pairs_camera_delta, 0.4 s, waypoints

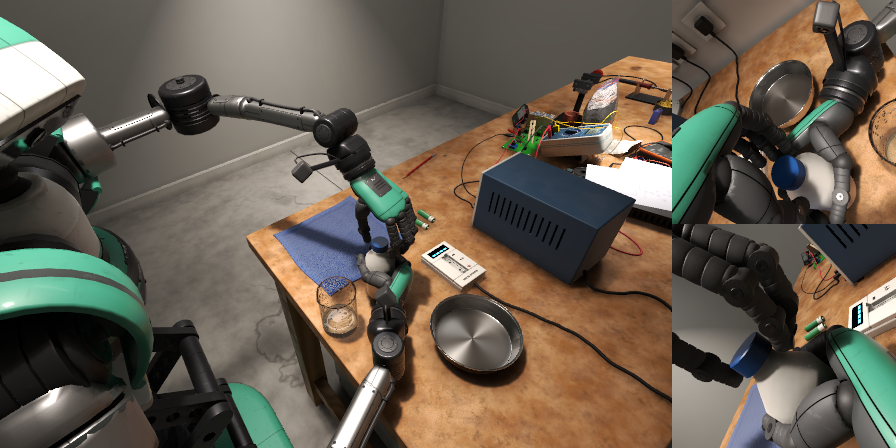R 70 60 727, -51 -48 72, 85 -39 34, 11, tips 16 24 122, 22 55 124, 6 45 122, -12 53 120, -28 67 109. L 81 36 664, 8 75 66, -73 -41 55, 44, tips 15 -17 125, 21 -76 126, 4 -77 126, -12 -77 122, -27 -79 109. Camera 594, -9 -76 -64

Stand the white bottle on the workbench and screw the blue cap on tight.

R: position x=+1 y=+0 z=+0 rotation rx=+0.1 ry=-0.1 rz=+0.0 grip=-11 thumb thumb_x=+3 thumb_y=+39 thumb_z=-15 index index_x=-3 index_y=-25 index_z=-11 middle middle_x=-1 middle_y=-5 middle_z=-3 ring ring_x=+0 ring_y=-1 ring_z=+0 little little_x=+1 little_y=-3 little_z=-1 | L: position x=+0 y=+1 z=-2 rotation rx=-4.0 ry=-33.3 rz=-28.8 grip=+1 thumb thumb_x=-1 thumb_y=+0 thumb_z=+0 index index_x=+0 index_y=-1 index_z=+0 ring ring_x=+0 ring_y=+0 ring_z=+0 little little_x=+0 little_y=+0 little_z=+0
